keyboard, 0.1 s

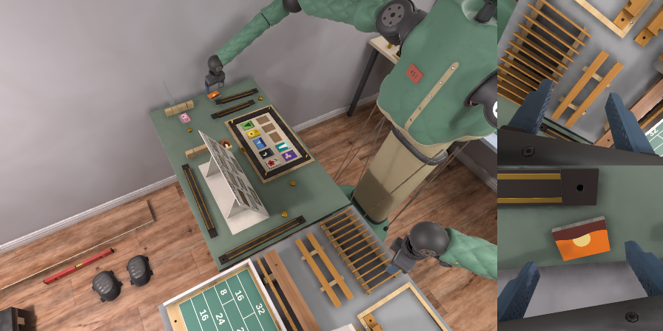R -198 1200 1365, -13 98 17, -80 0 -61, 92. L 467 933 263, 0 100 0, -65 0 -76, 58. Base. Camera 1267, 0 83 56, 100 -1 0

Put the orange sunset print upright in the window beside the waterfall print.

R> a3 f11 w1
